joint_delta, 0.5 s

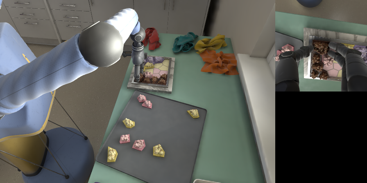R joints 120 10 -111 103 -68 26 104, 687 99 63, -1 0 -100, 20 98 0, 47, tips 0 -36 176, 15 33 178, -15 34 178. Torso joints 465. Base. Camera 634 -766 835, 3 69 -73, 100 -8 -3

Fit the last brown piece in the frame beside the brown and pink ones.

R496500499501501495501502t500498500i500502500m500502500 B500500500
